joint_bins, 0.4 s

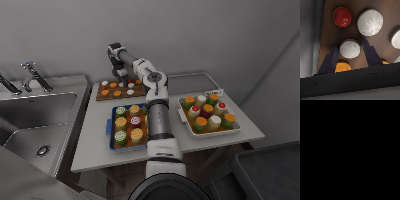R joints -17 97 -96 45 -80 91 -90, 768 441 26, -1 0 -100, -47 -88 1, 52. Torso joints 596. Base. Head 22 45. Camera 246 30 510, 66 26 -71, 37 -93 0

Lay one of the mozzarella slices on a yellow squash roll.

128 128 128 128 128 127 128 106 128 128 128 128 128 128
